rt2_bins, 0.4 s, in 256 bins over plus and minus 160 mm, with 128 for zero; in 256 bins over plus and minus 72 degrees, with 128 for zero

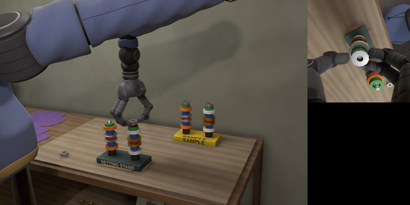R 546 -284 186, -1 0 -100, -83 56 1, 35, tips 0 -30 158, 15 28 160, -15 28 160. Base. Camera -484 -818 612, 88 38 -29, 38 -92 -5

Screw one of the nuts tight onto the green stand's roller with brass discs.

0 128 130 128 128 127 203 196 128 128 128 128 128 128 128 128 128 128 128 128
